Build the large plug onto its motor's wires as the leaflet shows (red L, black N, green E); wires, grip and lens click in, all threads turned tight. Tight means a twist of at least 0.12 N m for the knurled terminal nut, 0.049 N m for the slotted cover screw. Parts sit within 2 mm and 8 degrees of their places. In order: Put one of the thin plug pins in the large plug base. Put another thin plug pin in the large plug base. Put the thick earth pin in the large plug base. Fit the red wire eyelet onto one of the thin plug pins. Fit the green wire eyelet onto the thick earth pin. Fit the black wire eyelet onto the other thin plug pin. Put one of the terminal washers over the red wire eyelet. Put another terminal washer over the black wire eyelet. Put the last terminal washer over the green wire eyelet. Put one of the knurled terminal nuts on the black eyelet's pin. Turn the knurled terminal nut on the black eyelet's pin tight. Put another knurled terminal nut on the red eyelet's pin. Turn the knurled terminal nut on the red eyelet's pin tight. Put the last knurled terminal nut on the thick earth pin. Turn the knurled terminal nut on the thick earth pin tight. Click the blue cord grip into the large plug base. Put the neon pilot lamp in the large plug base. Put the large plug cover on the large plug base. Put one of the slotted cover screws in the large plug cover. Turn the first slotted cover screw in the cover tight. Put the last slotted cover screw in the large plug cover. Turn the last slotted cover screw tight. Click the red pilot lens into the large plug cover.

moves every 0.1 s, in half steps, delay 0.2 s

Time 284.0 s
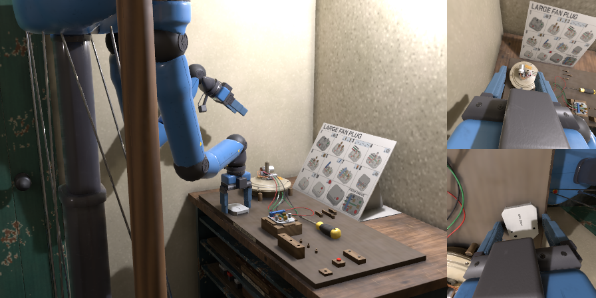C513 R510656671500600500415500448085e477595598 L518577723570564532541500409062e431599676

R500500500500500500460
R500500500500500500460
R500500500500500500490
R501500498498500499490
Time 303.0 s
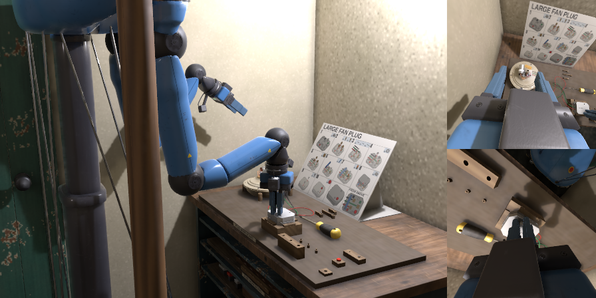C513 R541642621500600500401500515010e475599578 L518577723570564532541500409062e431599676

R498498499500390500500
R498500499500390500500
R500500500500388500500
R500500500500388500500
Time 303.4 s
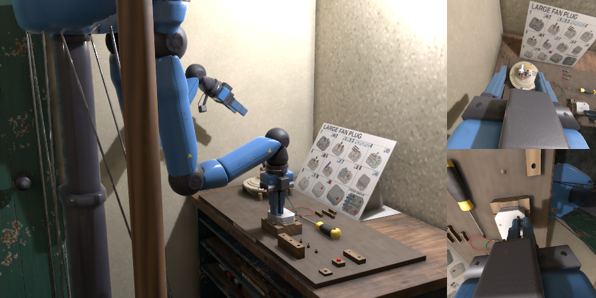C513 R541642621500600500423500436010e475599578 L518577723570564532541500409062e431599676

R500500500500388500500
R500500500500388500500
R500500500498390499500
R500500500498390499500
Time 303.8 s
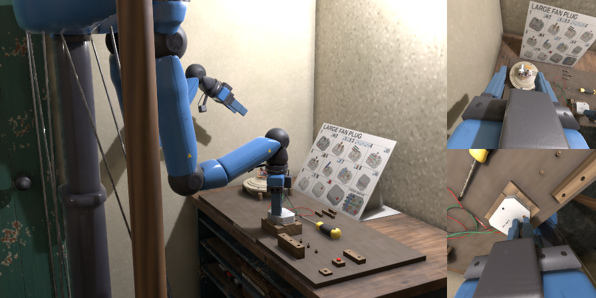C513 R541642621500600500498500400010e475599578 L518577723570564532541500409062e431599676

R500500500500388500500
R500498500500388500500
R500498500500388500500
R500500500500390500500
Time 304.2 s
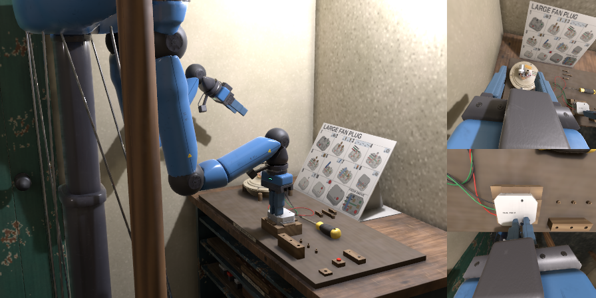C513 R541642621500600500566500425010e475599578 L518577723570564532541500409062e431599676

R500500500500390500500
R498500499500388500500
R498500499500388500500
R500500500500388500500
